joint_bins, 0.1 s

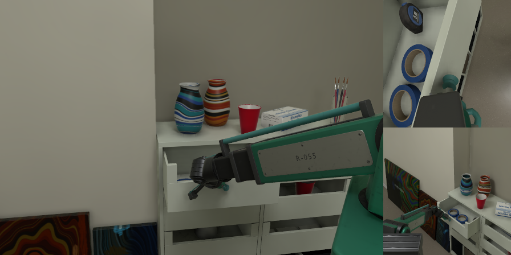R joints 19 64 53 58 -58 -65 125, 538 -327 75, -8 -79 -61, -90 32 -29, 40. Torso joints 679. Camera 128 570 583, 51 -81 -28, -85 -53 1

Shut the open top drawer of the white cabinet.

131 130 134 134 128 129 125 255 128
